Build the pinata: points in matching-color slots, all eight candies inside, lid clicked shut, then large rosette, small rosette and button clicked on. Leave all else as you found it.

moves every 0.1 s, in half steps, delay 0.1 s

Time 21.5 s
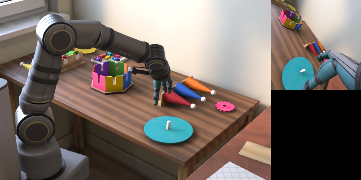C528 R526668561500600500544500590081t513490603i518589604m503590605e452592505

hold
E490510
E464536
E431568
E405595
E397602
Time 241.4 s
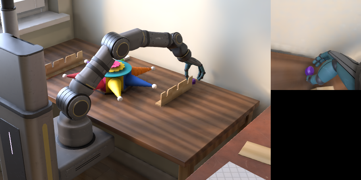C528 R570704670500600500599500515036t513515604i520563606m505563605e486643613

R500514500t500504500i500494500m500495500
Rt500504500i500494500m500495500
Rt500504500i500494500m500495500
Rt500504500i500494500m500495500
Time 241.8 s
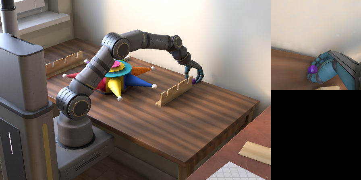C528 R570707670500600500599500515025t513520604i520556606m505557605e486644614

Rt500504500i500494500m500495500
Rt500499500i500499500m500495500
Rt500505499i499496499m500498499
Rt501513497i498493498m500496498
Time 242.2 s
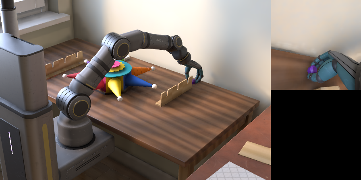C528 R570707670500600500599500515021t513520605i521553606m505553606e486644614

Rt502522493i498490496m500493496
Rt502522493i498489496m500492496
Rt503522493i498488496m499491496
hold
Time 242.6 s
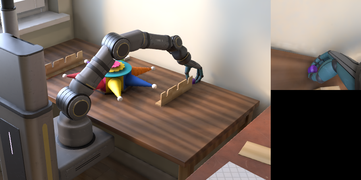C528 R570707670500600500599500515018t512523604i520553606m506553605e486644614

Rt503521493
R500492500
R500482500
R491464498500502500500
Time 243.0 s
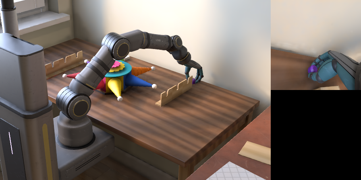C528 R570707670500600500599500515018t512523604i520553606m505553605e486644614

R477444497500506500500
R448428496501512498500
R415420493500520500500
R383424491500522500500
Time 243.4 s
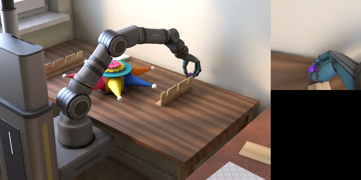C528 R565698670500600500599500511017t512523604i520553606m505553605e483640613

R362436490500522500500
R350448489500518500500
R343460488499516502500
R340466489499514502500
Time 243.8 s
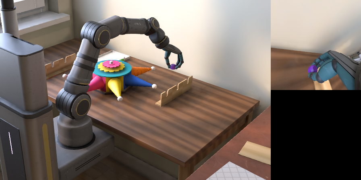C528 R543687669501600501600499500017t512523604i520553606m505553605e468630608

R340470489499514502500
R340472489499514502500
R340472489499514502500
R340472489499514502500
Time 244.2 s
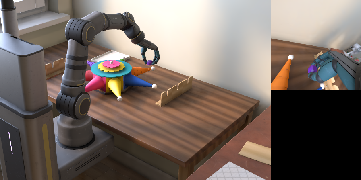C528 R517682667501600501600499492017t512523604i520553606m505553605e456624598

R340472489499514502500
R350474489499514502500
R367476489499512502500
R393480492
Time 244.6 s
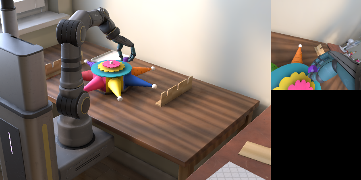C528 R492678665501600501599499485017t512523604i520553606m505553605e448622591

R422486493499506502500t502520493i498486495
R450492497
R474496498
R487498500
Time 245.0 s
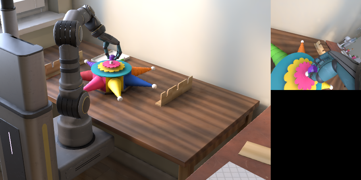C528 R480676664501600501598499481017t512523604i520553606m505553605e446622588

hold
hold
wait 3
R504506501
R506512499501500498500
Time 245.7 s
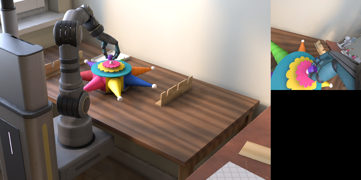C528 R478676664501600500598499481017t512523604i520553606m505553605e446622588

R506518499
R504520501
R502522501
R502522501
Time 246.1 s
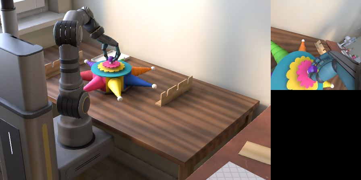C528 R479678664502600501598499481017t512523604i520553606m505553605e446622588

R501520498
R503518500
hold
hold
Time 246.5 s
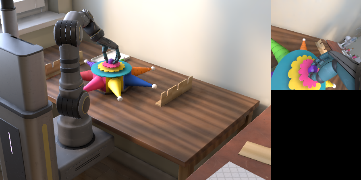C528 R479681664502600501598498481017t512523604i520553606m505552605e446622589

hold
R500506500m500493498
R500500500
R500496500
R502492501
R502492501
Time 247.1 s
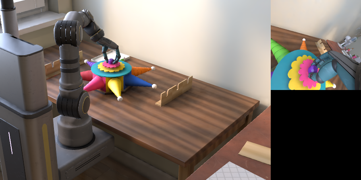C528 R479681664502600501598498481017t512523604i520552606m505552605e446622589

hold
hold
R501496498
hold
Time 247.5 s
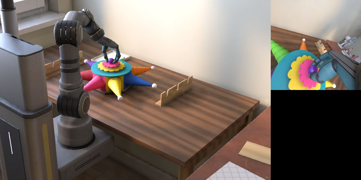C528 R479680664502600501598498481017t512523604i520552606m505552605e446622589

hold
R501500498
R502504501
R502506501
R502508501t502516496i499490497m500494498
Rt501505499i500497499m500498499
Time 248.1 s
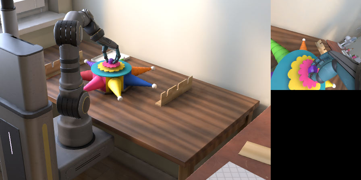C528 R479680664502600501598498481017t512523604i520552606m505552605e446622589

R500502500t500499500i500501500m500501500
Rt500499500
R500500500t500501500
R503490500t500500499i499500500m500501500
